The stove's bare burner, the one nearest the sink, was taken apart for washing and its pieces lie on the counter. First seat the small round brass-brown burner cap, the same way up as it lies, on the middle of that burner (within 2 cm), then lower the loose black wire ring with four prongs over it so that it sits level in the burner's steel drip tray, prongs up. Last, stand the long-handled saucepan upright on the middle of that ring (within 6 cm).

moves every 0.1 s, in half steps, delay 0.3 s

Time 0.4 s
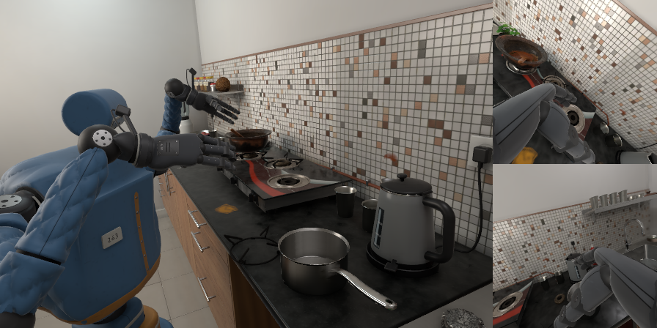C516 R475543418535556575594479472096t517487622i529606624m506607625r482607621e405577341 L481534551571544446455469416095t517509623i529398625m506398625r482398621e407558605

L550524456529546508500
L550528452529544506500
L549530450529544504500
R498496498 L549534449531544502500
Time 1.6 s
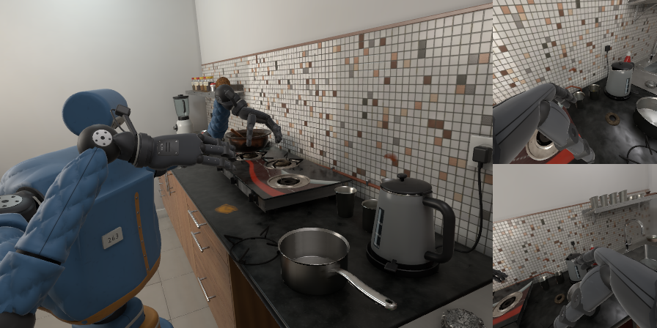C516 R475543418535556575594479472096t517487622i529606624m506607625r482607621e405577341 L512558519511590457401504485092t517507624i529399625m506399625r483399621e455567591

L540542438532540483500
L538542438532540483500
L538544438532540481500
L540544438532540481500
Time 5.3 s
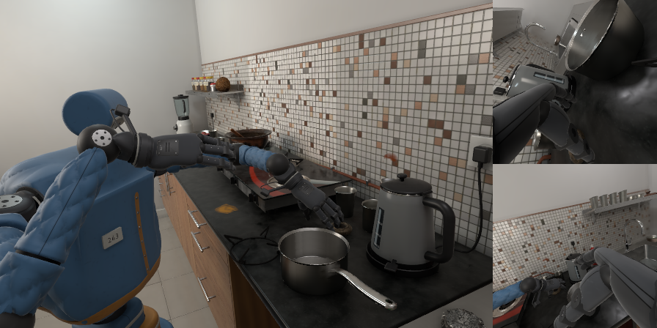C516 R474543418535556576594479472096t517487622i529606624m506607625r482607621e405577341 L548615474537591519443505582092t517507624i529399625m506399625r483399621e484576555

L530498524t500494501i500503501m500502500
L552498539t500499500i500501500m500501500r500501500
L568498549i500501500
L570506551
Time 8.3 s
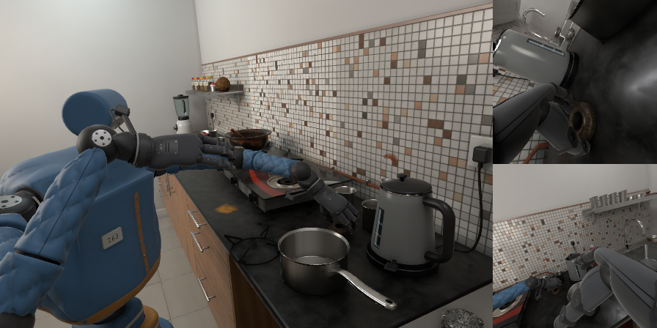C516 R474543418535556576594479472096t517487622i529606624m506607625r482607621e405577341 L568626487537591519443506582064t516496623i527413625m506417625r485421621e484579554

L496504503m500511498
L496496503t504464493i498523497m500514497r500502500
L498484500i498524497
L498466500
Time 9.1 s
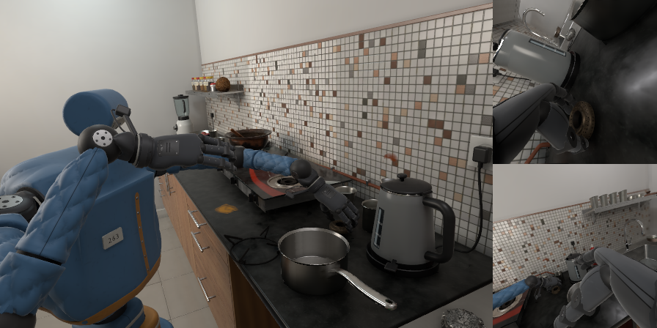C516 R475543418535556576594479472096t517487622i529606624m506607625r482607621e405577341 L568624488536591519443505582059t515491624i527413625m506418625r485423621e484578554

hold
hold
L493480507
L488464514
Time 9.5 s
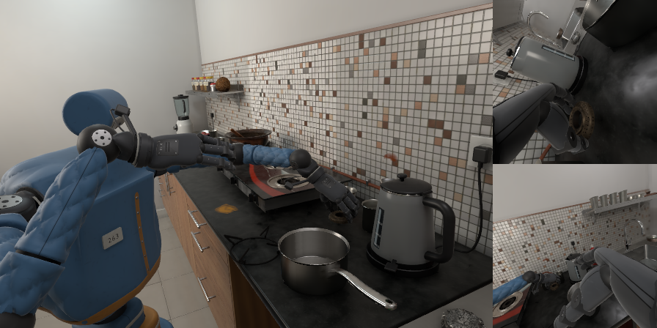C516 R474543418535556576594479472096t517487622i529606624m506607625r482607621e405577341 L568616488536591519443505582059t515491624i527413625m506418625r485423621e484576554

L484442527
L479428539500498500500
L471424553500490500500
L463436566500482500500t506465493e476472546
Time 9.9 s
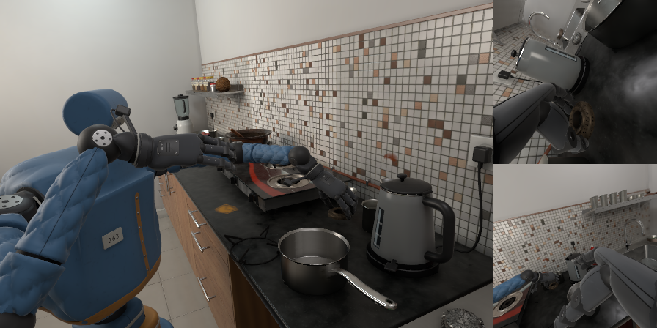C516 R475543418535556576594479472096t517487622i529606624m506607625r482607621e405577341 L567613489537591519443506582059t515491624i527413625m506418625r485423621e483574556

L460456574500476500500e469478551
L459476579502468500500
L461490578502464500500
L462496576502466500500
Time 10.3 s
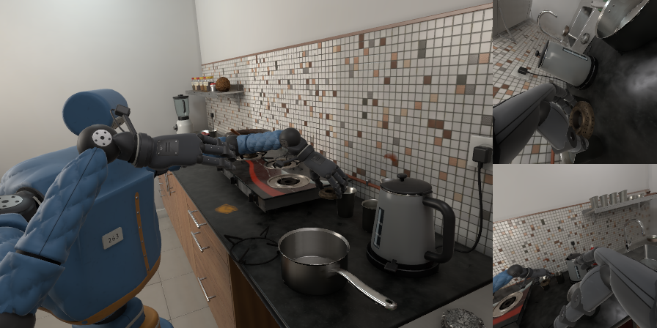C516 R474543418535556576594479472096t517487622i529606624m506607625r482607621e405577341 L562598501535591522437506578058t515491624i527413625m506419625r485423621e479568566

L460498574502466500500
L460496574502464500500
L460496574502464500500
L460498574502464500500
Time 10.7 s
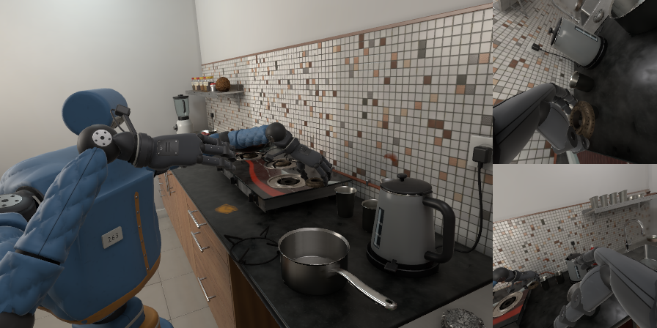C516 R475543418535556576594479472096t517487622i529606624m506607625r482607621e405577341 L553596519529591531420506560058t516491624i527413625m506419625r485423621e470567577

L462498576502466498500
L462498574502466498500
L463504568500470500500
L470514557500476500500
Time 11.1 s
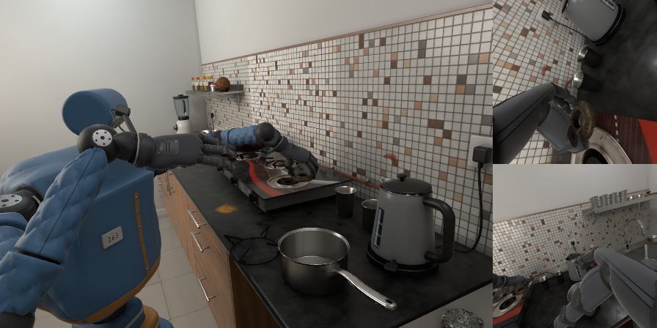C516 R475543418535556576594479472096t517487622i529606624m506607625r482607621e405577341 L545596534521590538408506538058t516491624i527413625m506419625r485423621e462567586

L477528540502486500500
L485538522
L492532511
L497522505t503473496i499518499m500510498
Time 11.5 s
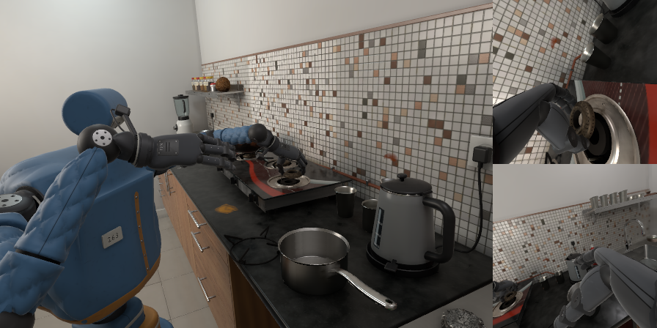C516 R474543418535556576594479472096t517487622i529606624m506607625r482607621e405577341 L537598552512590542401507513058t516491624i527413625m506419625r485423621e454567592

L498508500500498500500t501491500i500506500m500503499
Lt500501500i500499500m500499500r500499500
L498506498t500501500i500499500m500498500r500498500
Lt500501500i500498500m500497500r500497500
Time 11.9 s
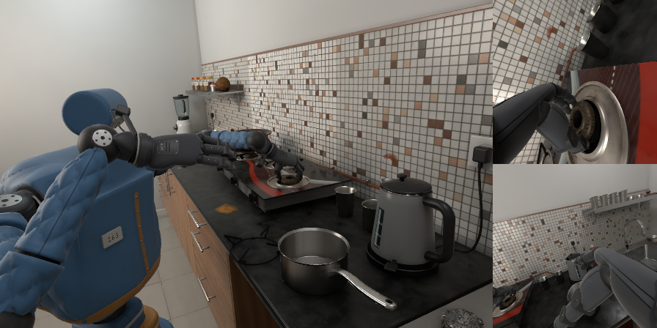C516 R475543418535556576594479472096t517487622i529606624m506607625r482607621e405577341 L535605556512589543401507511059t516491624i527413625m506419625r485423621e450568594

Lt500501500i500497500m500497500r500497500
Lt501506500i501493500m500493500r499493500
Lt501510500i501492501m500489500r499486500
Lt501508500i501490500m500489500
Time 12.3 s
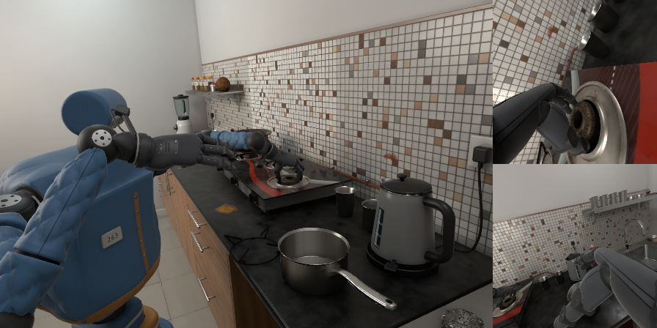C516 R474543418535556576594479472096t517487622i529606624m506607625r482607621e405577341 L535605555512589543401509510063t516494624i527412625m506417625r485421621e451568594

Lt501508499i501492499m500495499
Lt502508499i500500499
Lt502509498i500504500m500501500
Lt502510498i499506500
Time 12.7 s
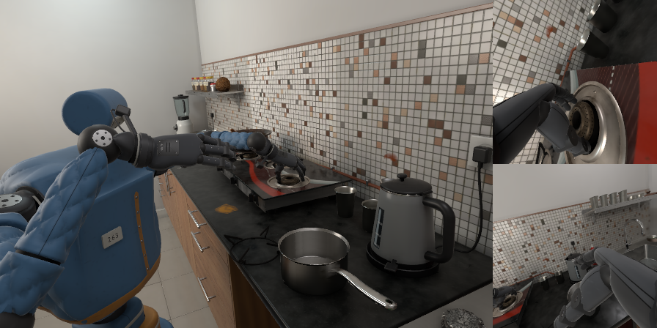C516 R475543418535556576594479472096t517487622i529606624m506607625r482607621e405577341 L536606555511589543401508510076t516497624i528401625m506406625r483408621e451568594

Li500505500
Lt502511498
L494498499t502512498
L494482499
L493462497t502512498
L488436488496502501500t500511498
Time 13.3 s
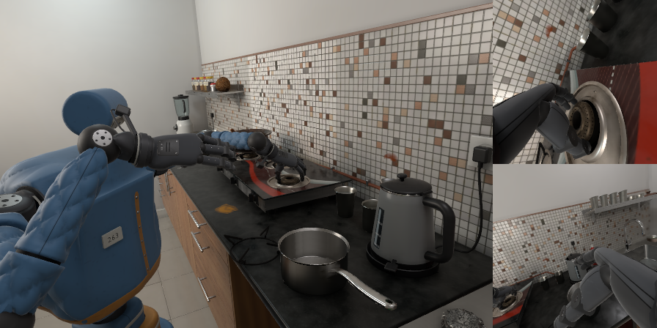C516 R475543418535556576594479472096t517487622i529606624m506607625r482607621e405577341 L536605555511589543401507510075t516497623i528406624m506406625r483406621e451568594

L483422468492504501500t499495501i500504500m500503500r500503500
L473442439486508504500t499485502i499510500m500508500r501509500
L463472414480512505500t499482502i499513501m500512500r501512500
L456490405479512505500t499486500i499513500m500512500r501512500
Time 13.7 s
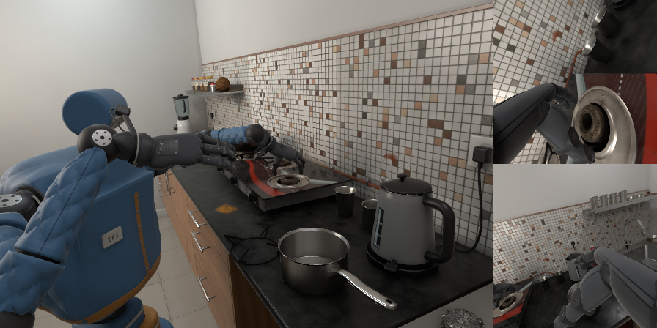C516 R474543418535556575594479472096t517487622i529606624m506607625r482607621e405577341 L534596553511591541401507511086t518509622i528406624m506406625r483406621e451567594

R496498501 L454496404477512505500t500489500i499512500m500512500r501512500e524492484
L456498403477512505500t500490500i499512500m500512500r501512500
L458496403477512505500t500490500i500505500m500511500r500505500
L456498403477512507500t500490500i500505500m500505500r500505500
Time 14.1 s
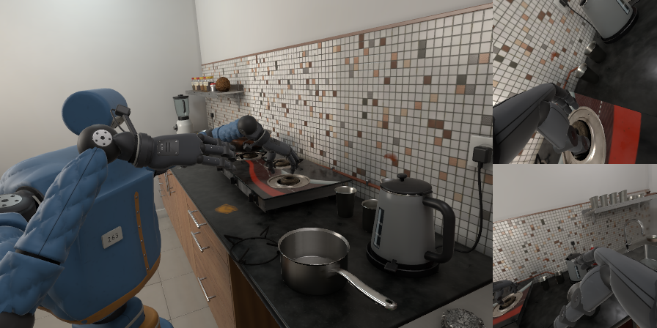C516 R475543418535556576594479472096t517487622i529606624m506607625r482607621e405577341 L526591534510596526402505519053t517490624i526421625m506419625r484420621e456566591

L456498403477512505500t500498499i500504499
L456500403477512505500t501488498i499510498m500505499
L456500403477512505500t500497500i500501500m500501500
L456498405477512505500t500492499i500503500m500503499
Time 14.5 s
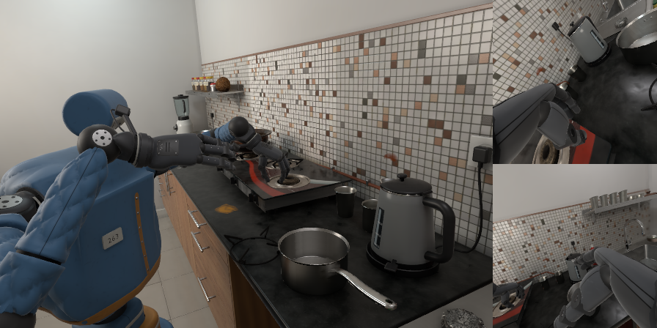C516 R474543418535556576594479472096t517487622i529606624m506607625r482607621e405577341 L516591512508599508404505527031t517478624i526430625m506430625r485429621e461565587

L458498405477512505500t499502501i500495501m500499500e535502463
L458498403477512505500m500499500e536502458
L456500403477512505500e536506456
L456504405477512505500t500502500i500499500
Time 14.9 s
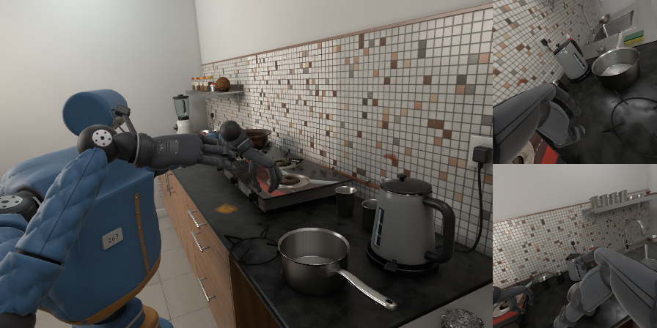C516 R474543418535556576594479472096t517487622i529606624m506607625r482607621e405577341 L508591493504600492406506534022t517473623i525435624m506433624r485431621e468566580

L458510407477510505500
L461528411480510503500
L462548419484508502500
L468564432488506502500
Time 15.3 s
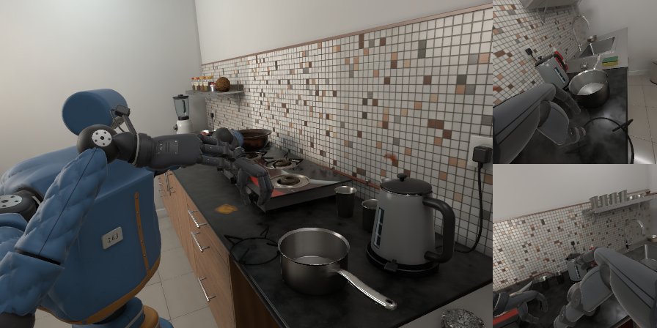C516 R474543418535556576594479472096t517487622i529606624m506607625r482607621e405577341 L497592468497596473409509541026t517475623i525431625m506432624r485431621e476567570

L477570449e514544460
L483558468496500501500e508534473
L489540481498500500500e504526483
L495520493
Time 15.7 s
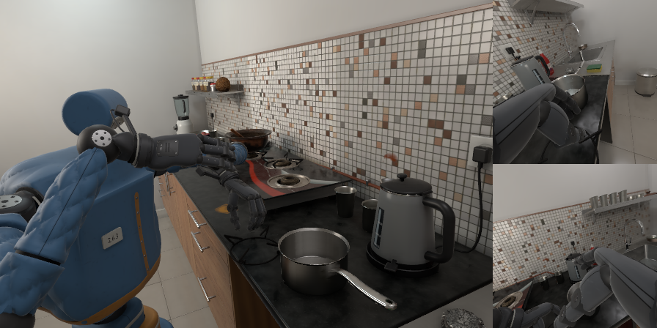C516 R474543418535556576594479472096t517487622i529606624m506607625r482607621e405577341 L490604450493593463412512545027t517475623i525432625m506432624r485431621e483575558

hold
hold
hold
L498512500r500501500
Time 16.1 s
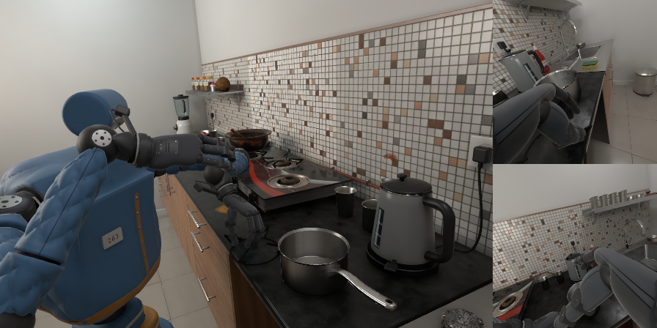C516 R474543418535556576594479472096t517487622i529606624m506607625r482607621e405577341 L488612447493592462412512545027t517475623i525432625m506432624r485431621e484581553

L498526500t500496500i500502500m500501500
L498534502t500499500i500501500
L498536502t500496500i500502500
L498530502t500501500i500499500
L498520500i500499500
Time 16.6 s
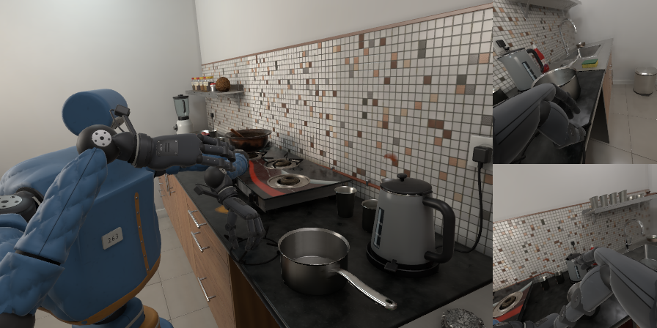C516 R474543418535556576594479472096t517487622i529606624m506607625r482607621e405577341 L488615447493592462412512545026t517474623i525432625m506432624r486432621e483583553

L498508500i500499500
L498500500
hold
Lt500496500i500504500m500504500r500505500
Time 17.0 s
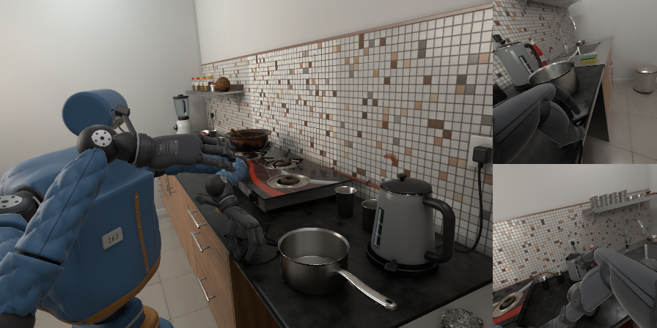C516 R474543418535556576594479472096t517487622i529606624m506607625r482607621e405577341 L488622447493592462412512545024t517473623i525432625m506433624r486432621e482587554

hold
Lt500496500i500505500m500504500r500505500
Lt500496500i500505500m500504500r500505500
Li500505500m500504500r500505500
Lt500497500i500505500m500505500r500505500
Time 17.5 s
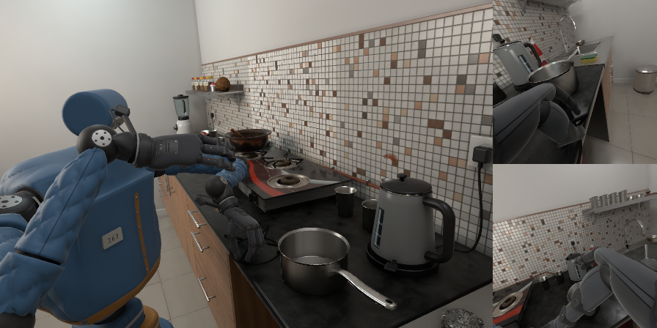C516 R474543418535556576594479472096t517487622i529606624m506607625r482607621e405577341 L488623447493592462412512545021t517472623i525434625m506435624r486434621e482587554

Lt500496500i500505500m500505500r500505500
Li500505500m500505500r500505500
Lt500496500i500505500m500505500r500505500
Lt500496500i500501500m500505500r500504500
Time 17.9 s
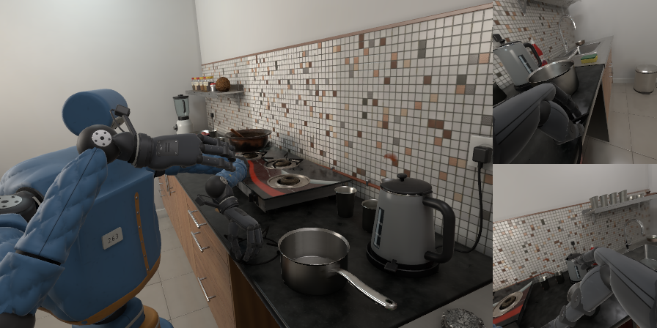C516 R474543418535556576594479472096t517487622i529606624m506607625r482607621e405577341 L488623447493592462412512545010t517467623i525441625m506441624r486441621e482587554

Lt500496500
Lt501495498i500505498m500501499r500505500
Lt502483493i499513495m500504497
Lt504472486i498520491m500507495
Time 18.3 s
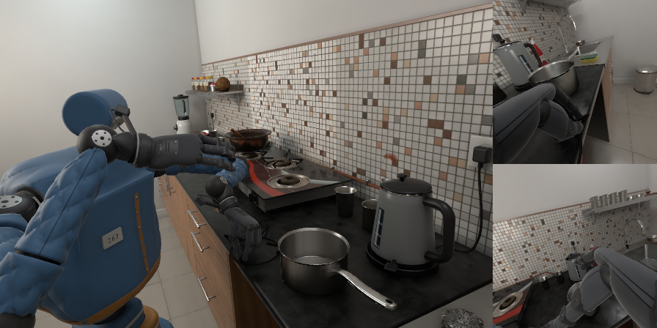C516 R474543418535556576594479472096t517487622i529606624m506607625r482607621e405577341 L488622447493592462412512545001t517463624i524445625m506447625r487447621e482587554

L498492500t504470484i498521490m500508495
L498484500t504471485m500507496
L498472500t505472486r500504498
L498462500r500506497
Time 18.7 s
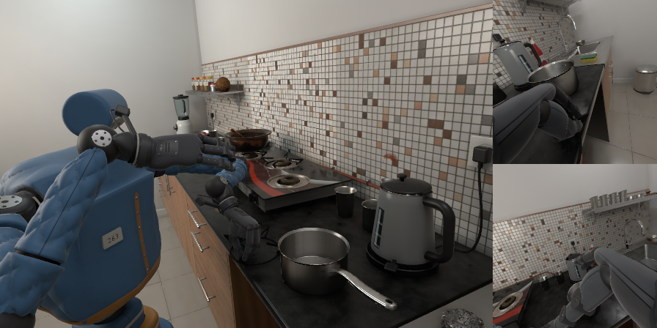C516 R474543418535556576594479472096t517487622i529606624m506607625r482607621e405577341 L488623447493592462412512545000t517461623i524446625m506448624r487452621e482587554

L498452500m500506498e508470497
L498444500r501507497e510462497
L498448502e508472497
L498460502e505482495
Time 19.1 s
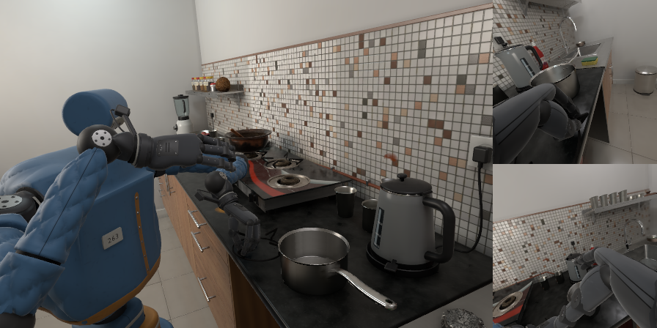C516 R474543418535556576594479472096t517487622i529606624m506607625r482607621e405577341 L488618447493592462412512545000t516459622i524448624m506450622r487452621e483585554

L498474500
hold
L498496500502502500500
hold
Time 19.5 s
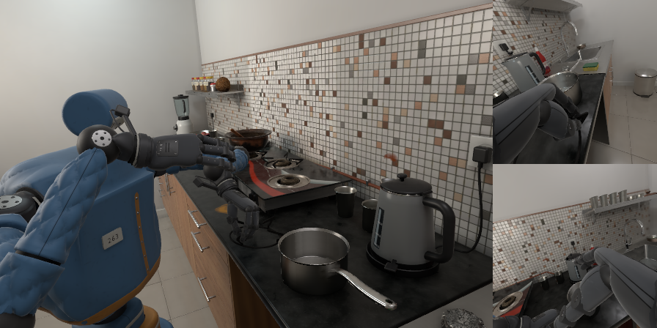C516 R474543418535556576594479472096t517487622i529606624m506607625r482607621e405577341 L488608447493592462412512545000t516459622i524448624m506450622r487453621e484579553

hold
L499478504500500498500t506472486
L501458508499498496500
L504432516499498492500
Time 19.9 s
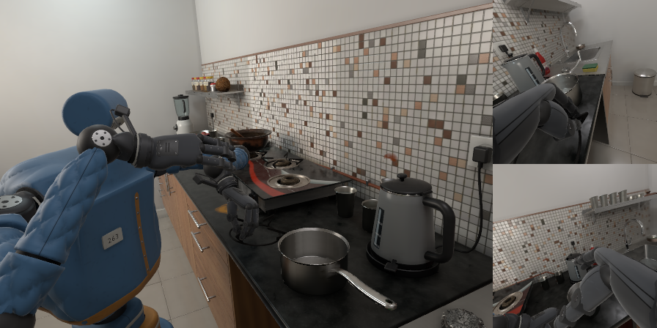C516 R474543418535556576594479472096t517487622i529606624m506607625r482607621e405577341 L488607447493592462412512546000t516459622i524448624m506450622r487453621e484578553

L508416527499500492500
L518422554501498494500t506472486m500504499r500505497
L527442577501496494500e464470574
L535466592499496496500e447482593
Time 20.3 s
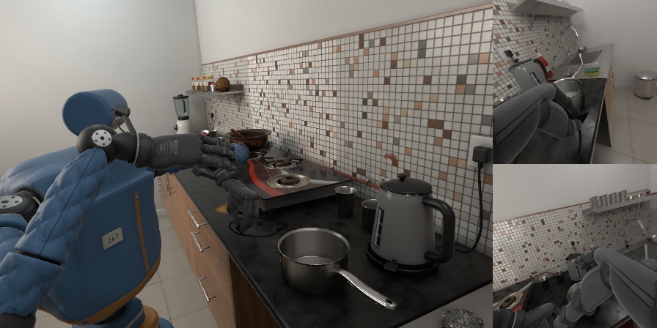C516 R474543418535556576594479472096t517487622i529606624m506607625r482607621e405577341 L489601448495592462412514545000t516459622i524448624m506450622r487453621e484574554

L538486598500496500500
L539496600500496500500
L539496600502496500500
L539496600502496500500
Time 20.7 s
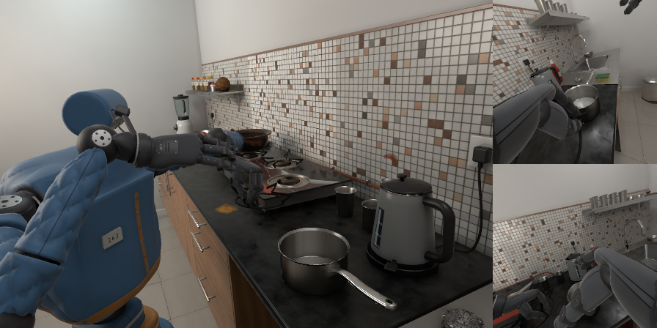C516 R474543418535556576594479472096t517487622i529606624m506607625r482607621e405577341 L495586464500592461412518543000t516459622i524448624m506450622r488454621e476568570

L538498598502496500500
L539498600502496500500
L539496600502496498500
L538496598502494498500
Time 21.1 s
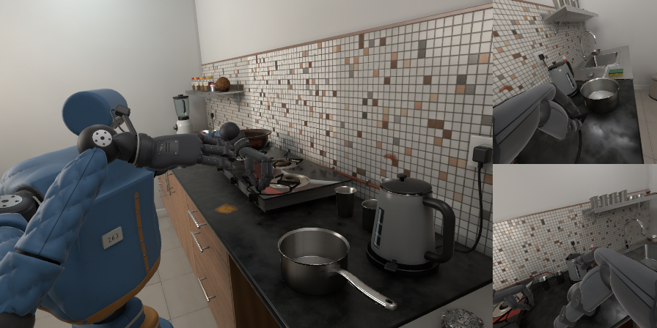C516 R474543418535556576594479472096t517487622i529606624m506607625r482607621e405577341 L505586486501592461410518540000t516459622i524448624m506451622r487454621e460567588

L538496598t507471486m500503500r500506496
L538496598502496500500
L538500598502496500500
L535510590502496500500
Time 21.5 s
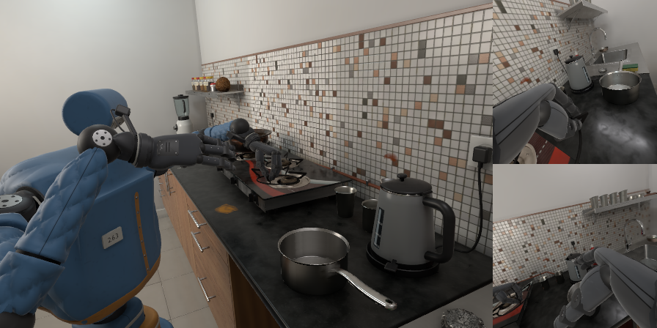C516 R474543418535556576594479472096t517487622i529606624m506607625r482607621e405577341 L514586508503592461409518537000t516459622i524448624m506451622r487454621e445566597

L529520579502496500500e483506508
L518528552
L508528525t506471485i498521490m500507497
L501518508
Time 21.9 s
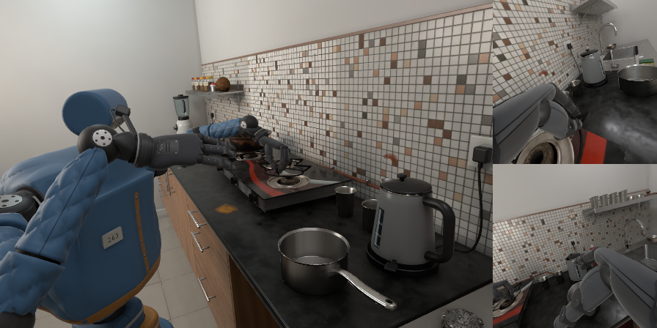C516 R474543418535556576594479472096t517487622i529606624m506607625r482607621e405577341 L523587530503592461408518534000t517459622i524447624m506451623r488455620e437564601

hold
hold
Lt505471485i498522489m500507496r500504498
hold
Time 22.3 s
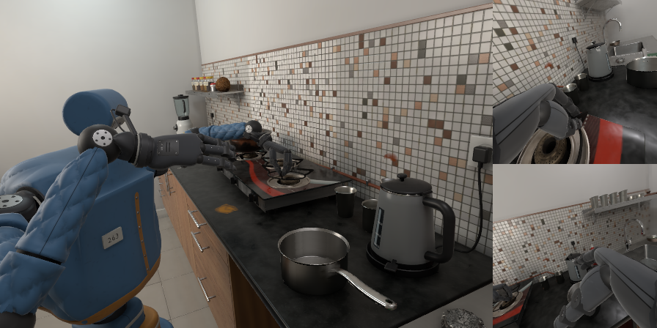C516 R475543418535556576594479472096t517487622i529606624m506607625r482607621e405577341 L527593538503592461407518534000t518458622i524447625m506451623r488455620e435565601

hold
L497494496500500498500
hold
hold
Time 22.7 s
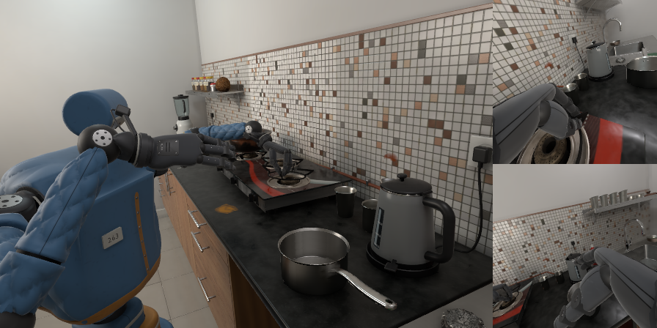C516 R475543418535556575594479472096t517487622i529606624m506607625r482607621e405577341 L527594538504592461407518534000t517458622i524447625m506451623r488454620e435565601

hold
L498502500499500496500
L500508500499500492500
L498514500499500492500
L498518500
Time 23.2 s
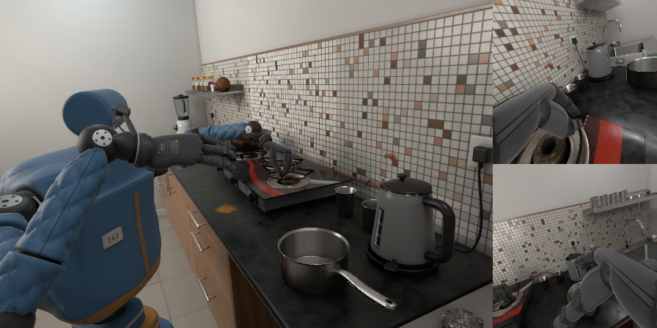C516 R475543418535556575594479472096t517487622i529606624m506607625r482607621e405577341 L527593537504592461408518533000t517458622i524447625m506451623r488454620e435565601

L498516502503500495500
L501512504506500497500
L499508504508500497500
L498506498510500497500
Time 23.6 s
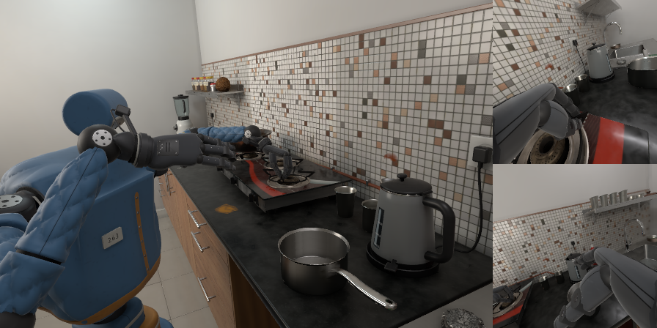C516 R474543418535556575594479472096t517487622i529606624m506607625r482607621e405577341 L527597537508591459408523533000t517458622i524447625m506451623r488454620e433564602

L495506497510500497500
L495506497510500497500
L495506497510500497500
L497506496506500497500t503478490i499517492m500505497r500503498
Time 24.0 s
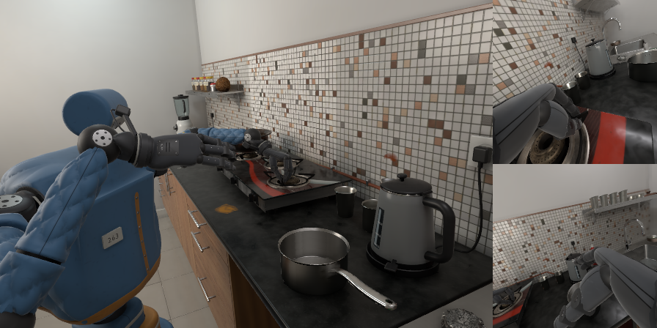C516 R474543418535556576594479472096t517487622i529606624m506607625r482607621e405577341 L528600538510593464409523534000t517458622i524447625m506451623r488454620e433564602

L497502496504500497500t501492497i500506498m500502499r500501499
Lt500501500i500499500m500499500r500499500
Lt500501500i500499500r500499500
Lt500501500i500499500m500498500r500498500
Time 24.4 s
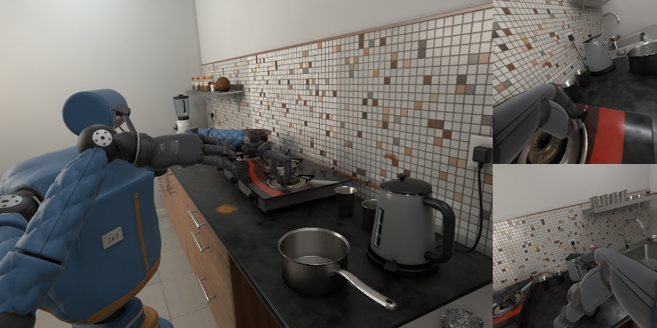C516 R474543418535556575594479472096t517487622i529606624m506607625r482607621e405577341 L527603538512594469409523536000t517458622i524447625m506451623r488454620e433564602

Lt500502500i500498500m500497500r500498500
Lt500506500i501494499m500491500r500495500
Lt500514500i501488499m500487500r499485501
Lt500515501i501488500m500487501r498481501
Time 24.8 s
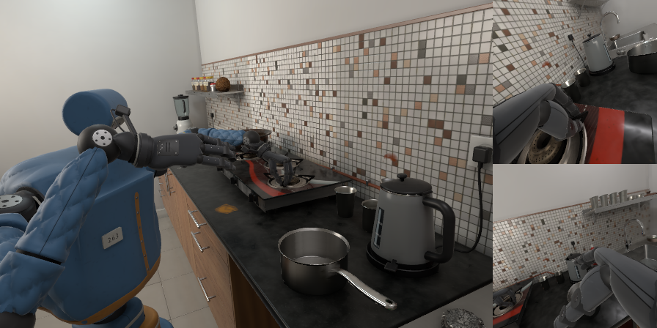C516 R474543418535556576594479472096t517487622i529606624m506607625r482607621e405577341 L527603537512595470410523536000t517461623i524445625m506449624r487452620e433564602

Lt500508501m500490501r499486500
hold
Lr500498500
Lt499501500
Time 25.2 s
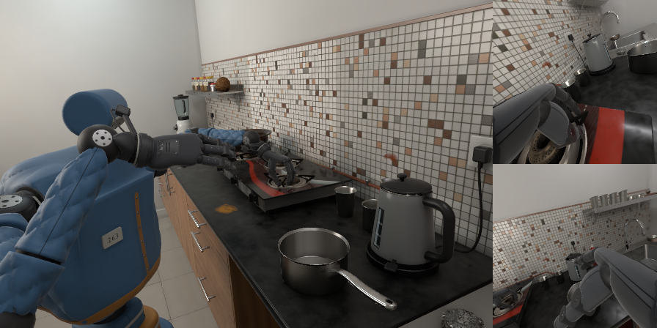C516 R474543418535556576594479472096t517487622i529606624m506607625r482607621e405577341 L527603537513595470410523536023t517474623i525433625m506435624r486435621e433564602

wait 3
L498480500
L498458498t500502501
L498434484500504498500t500501500
L497424466499512496500t500503500i500497500m500497500r500497500
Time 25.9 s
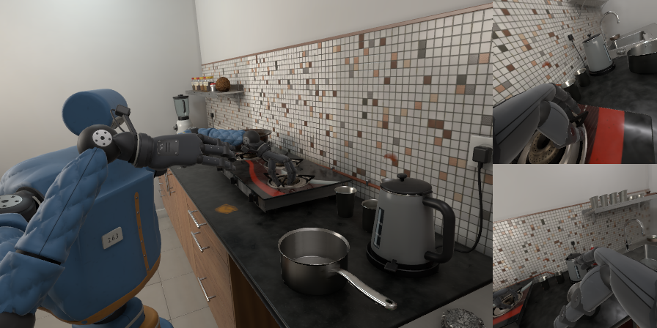C516 R474543418535556576594479472096t517487622i529606624m506607625r482607621e405577341 L527603537512595470410523536027t517475623i525431625m506431625r485431621e433564602

L499446436501522494500t500507500i501492500m500492500r499492500
L501476407501530490500r499492500
L503496394501534490500m500495500
L503500393501536490500
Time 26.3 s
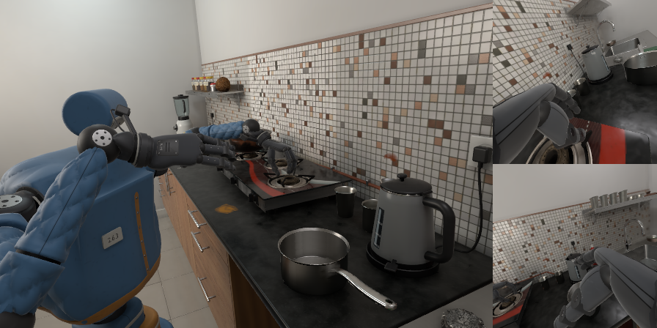C516 R474543418535556575594479472096t517487622i529606624m506607625r482607621e405577341 L527589532513594469413525541031t516477624i526430625m506430625r485430621e436564601

L501500395500536488500
L501500395500536488500e570512454
L501500395500536488500
L501498395500536488500
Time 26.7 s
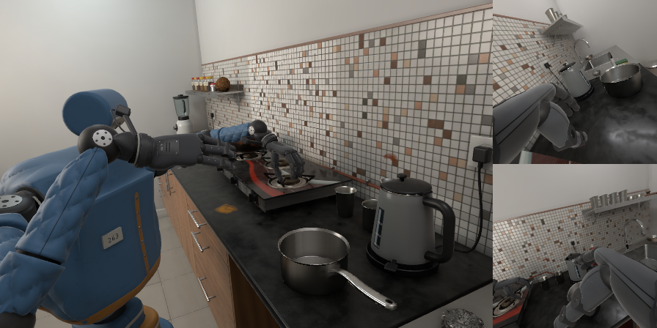C516 R475543418535556575594479472096t517487622i529606624m506607625r482607621e405577341 L528589512511594467426530561043t516483624i526423625m506423625r485423621e450567594

L501502395500534488500
L501502395500534488500
L501504395499534490500
L501508397499532490500e557512415
